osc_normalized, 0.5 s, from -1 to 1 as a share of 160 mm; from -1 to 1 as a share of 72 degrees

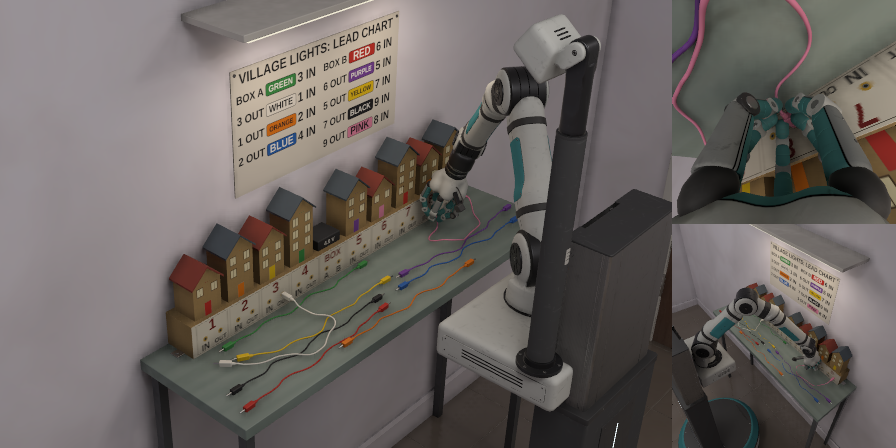R 571 -324 902, 35 1 -94, 94 -1 35, 16, tips 0 -17 147, 16 -5 146, 11 12 146, -11 11 146, -15 -5 147. Base. Camera -800 1597 2229, 58 -64 -50, -74 -67 1

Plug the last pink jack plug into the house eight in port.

[-0.139, -0.006, -0.010, 0.000, 0.000, 0.000, 0.29, 0.000, -0.119, 0.004, 0.087, -0.028, -0.001, 0.077, 0.123, 0.006, -0.078, 0.127, 0.004, -0.087, -0.028, -0.001, 0.000, 0.000, 0.000]
